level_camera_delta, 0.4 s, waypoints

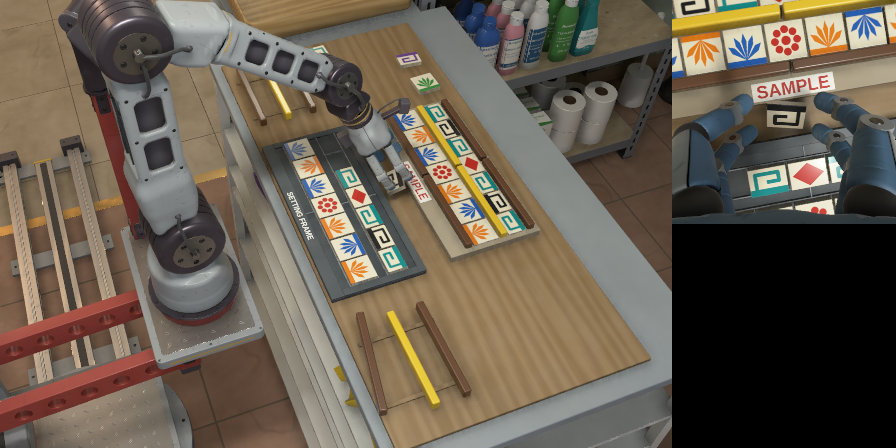R 111 1100 1066, 46 89 7, 22 -4 -98, 59, tips 18 -38 147, 18 37 147, -18 38 147, -18 -38 147. Base. Camera 1165, 0 77 64, 100 0 0

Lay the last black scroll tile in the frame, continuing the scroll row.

R505503498505510498501t500500500i500500500m500500500r500500500 B500500500
